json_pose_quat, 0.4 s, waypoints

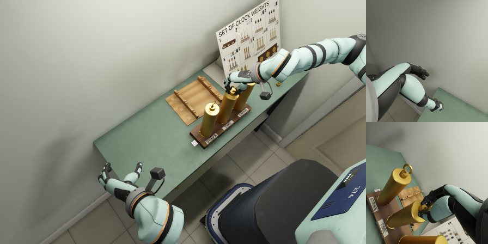R 479 -97 243, 0 -1 -100, 94 35 0, 11, tips 13 28 104, 20 51 105, 5 52 105. L 468 350 322, 63 -44 -64, -58 -82 0, 66, tips 13 0 105, 20 -79 106, 5 -79 105. Base. Camera 265 337 866, 34 -31 -89, -65 -76 2
{"right": {"position": [0.479, -0.097, 0.243], "rotation": [0.000, 0.571, 0.821, -0.003], "gripper": 0.011, "thumb": [0.013, 0.028, 0.104], "index": [0.020, 0.051, 0.105], "middle": [0.005, 0.052, 0.105]}, "left": {"position": [0.468, 0.350, 0.322], "rotation": [0.127, 0.863, -0.275, 0.405], "gripper": 0.066, "thumb": [0.013, 0.000, 0.105], "index": [0.020, -0.079, 0.106], "middle": [0.005, -0.079, 0.105]}, "base": [0.000, 0.000, 0.000]}

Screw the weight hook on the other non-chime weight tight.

{"right": {"position": [0.480, -0.097, 0.244], "rotation": [0.001, 0.804, 0.594, -0.001], "gripper": 0.000, "thumb": [0.014, 0.034, 0.102], "index": [0.019, 0.048, 0.104], "middle": [0.006, 0.049, 0.104]}, "left": {"position": [0.469, 0.351, 0.321], "thumb": [0.012, 0.000, 0.105]}}
